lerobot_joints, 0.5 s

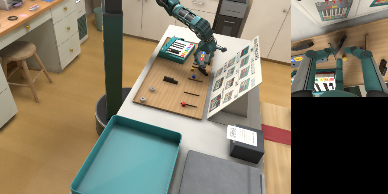R joints 56 17 64 40 -74 96, 367 -299 842, 0 0 -100, -94 -33 0, 32, tips 0 -24 153, 21 12 153, -21 12 152. Torso joints 827. Base. Camera -197 -1381 1575, 17 74 -65, 98 -17 7
{"j1.pos": 55.6, "j2.pos": 17.4, "j3.pos": 64.1, "j4.pos": 40.3, "j5.pos": -73.7, "j6.pos": 95.8, "grip.pos": 22, "thumb_x.pos": 0.0, "thumb_y.pos": -24.4, "thumb_z.pos": 152.6, "index_x.pos": 21.1, "index_y.pos": 12.2, "index_z.pos": 152.7, "middle_x.pos": -20.7, "middle_y.pos": 12.0, "middle_z.pos": 152.4, "t1.pos": 826.9, "forward.pos": 0.0, "left.pos": 0.0, "turn_left.pos": 0.0}

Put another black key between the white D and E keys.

{"j1.pos": 55.5, "j2.pos": 19.1, "j3.pos": 55.3, "j4.pos": 41.9, "j5.pos": -68.2, "j6.pos": 90.8, "grip.pos": 23, "thumb_x.pos": 0.0, "thumb_y.pos": -24.8, "thumb_z.pos": 152.6, "index_x.pos": 21.7, "index_y.pos": 12.6, "index_z.pos": 152.7, "middle_x.pos": -21.3, "middle_y.pos": 12.4, "middle_z.pos": 152.4, "t1.pos": 826.9, "forward.pos": -0.2, "left.pos": 0.0, "turn_left.pos": 0.0}
